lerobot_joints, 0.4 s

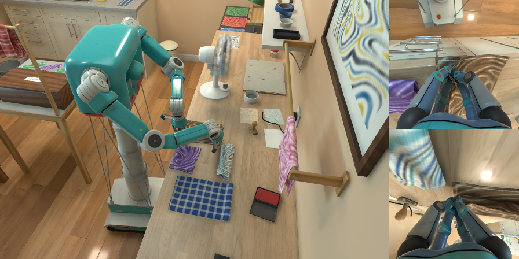R joints 42 20 -40 63 65 -57 -104, 553 -88 943, 22 54 -82, -68 69 27, 0, tips 0 -5 125, 7 0 128, 0 7 128, -5 0 127. L joints 58 -3 -77 72 53 -94 32, 339 -49 943, 2 17 -98, -61 78 12, 0, tips 0 2 123, 9 0 126, 0 -8 128, -8 0 125. Torso joints 648. Base. Camera 507 -1156 2011, -6 72 -69, 100 7 -1
{"right_j1.pos": 41.6, "right_j2.pos": 20.5, "right_j3.pos": -40.2, "right_j4.pos": 63.1, "right_j5.pos": 64.8, "right_j6.pos": -57.4, "right_j7.pos": -104.0, "right_grip.pos": 0, "right_thumb_x.pos": 0.0, "right_thumb_y.pos": -5.1, "right_thumb_z.pos": 125.2, "right_index_x.pos": 6.6, "right_index_y.pos": 0.0, "right_index_z.pos": 127.9, "right_middle_x.pos": 0.0, "right_middle_y.pos": 6.6, "right_middle_z.pos": 127.8, "right_ring_x.pos": -5.1, "right_ring_y.pos": 0.0, "right_ring_z.pos": 127.3, "left_j1.pos": 58.3, "left_j2.pos": -2.7, "left_j3.pos": -76.7, "left_j4.pos": 72.1, "left_j5.pos": 52.8, "left_j6.pos": -94.3, "left_j7.pos": 32.4, "left_grip.pos": 0, "left_thumb_x.pos": 0.0, "left_thumb_y.pos": 2.1, "left_thumb_z.pos": 123.1, "left_index_x.pos": 8.7, "left_index_y.pos": 0.0, "left_index_z.pos": 126.4, "left_middle_x.pos": 0.0, "left_middle_y.pos": -8.2, "left_middle_z.pos": 128.3, "left_ring_x.pos": -7.6, "left_ring_y.pos": 0.0, "left_ring_z.pos": 125.3, "t1.pos": 647.6, "forward.pos": 0.0, "left.pos": 0.0, "turn_left.pos": 0.0}

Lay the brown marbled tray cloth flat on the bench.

{"right_j1.pos": 40.9, "right_j2.pos": 20.8, "right_j3.pos": -40.0, "right_j4.pos": 62.4, "right_j5.pos": 65.5, "right_j6.pos": -56.8, "right_j7.pos": -105.6, "right_grip.pos": 0, "right_thumb_x.pos": 0.0, "right_thumb_y.pos": 8.6, "right_thumb_z.pos": 117.4, "right_index_x.pos": -15.8, "right_index_y.pos": 0.0, "right_index_z.pos": 116.5, "right_middle_x.pos": 0.0, "right_middle_y.pos": -15.2, "right_middle_z.pos": 117.1, "right_ring_x.pos": 14.4, "right_ring_y.pos": 0.0, "right_ring_z.pos": 116.4, "left_j1.pos": 58.5, "left_j2.pos": -4.9, "left_j3.pos": -77.4, "left_j4.pos": 68.6, "left_j5.pos": 52.4, "left_j6.pos": -93.8, "left_j7.pos": 31.6, "left_grip.pos": 0, "left_thumb_x.pos": 0.0, "left_thumb_y.pos": -10.1, "left_thumb_z.pos": 115.8, "left_index_x.pos": -14.5, "left_index_y.pos": 0.0, "left_index_z.pos": 111.6, "left_middle_x.pos": 0.0, "left_middle_y.pos": 18.2, "left_middle_z.pos": 113.3, "left_ring_x.pos": 14.3, "left_ring_y.pos": 0.0, "left_ring_z.pos": 111.0, "t1.pos": 647.6, "forward.pos": 0.0, "left.pos": 0.0, "turn_left.pos": 0.0}
